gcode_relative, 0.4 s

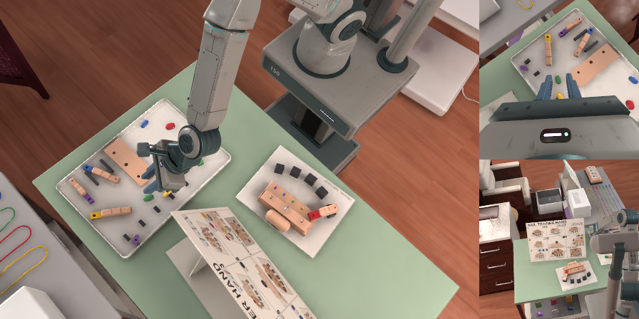R 659 -34 944, 49 -31 -82, -53 -85 0, 27. Base. Camera 797 329 1904, -33 -24 -91, -71 70 7

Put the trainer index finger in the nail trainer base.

G91 G1 X69.2 Y-12.0 Z-19.5 A0.5 B0.4 C-0.6 S27.3
